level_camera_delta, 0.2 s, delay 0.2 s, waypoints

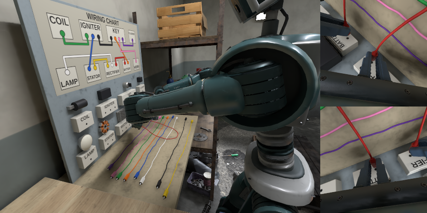R -141 402 974, -59 81 3, -31 -19 -93, 13. L -177 404 877, -41 66 63, -24 59 -77, 11. Base. Camera 471, -2 32 95, 100 6 0

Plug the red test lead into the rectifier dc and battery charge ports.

R484498507500500500487 L483500503500500500489 B500500500
